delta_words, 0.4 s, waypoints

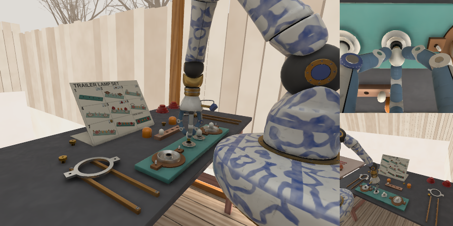R 87 241 682, 0 100 0, -90 0 -44, 19, tips 0 -16 147, 15 9 147, -16 9 147. Base. Camera 319, 1 23 97, 100 -3 0

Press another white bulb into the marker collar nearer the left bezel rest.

R down 11 close 14t500507497i490495495m511494495 B500500500
